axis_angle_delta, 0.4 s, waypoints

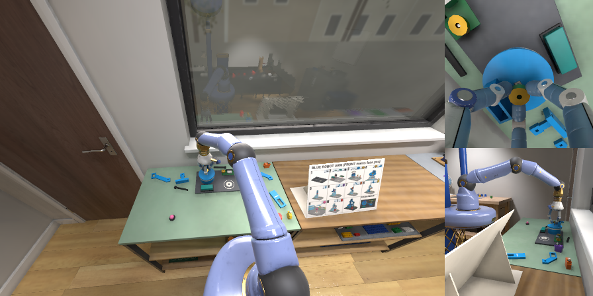R 636 199 896, -2 0 -100, -49 87 1, 20, tips 0 -18 146, 16 9 146, -15 9 146. Base. Camera 24 145 1622, 75 -6 -66, -8 -100 0

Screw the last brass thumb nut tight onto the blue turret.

position: 0.0 0.0 -0.3; gripper: 0.5; thumb: 0.1 0.7 -0.3; index: -1.1 -0.6 -0.5; middle: 0.8 -0.5 -0.4
base: 0.0 0.0 0.0
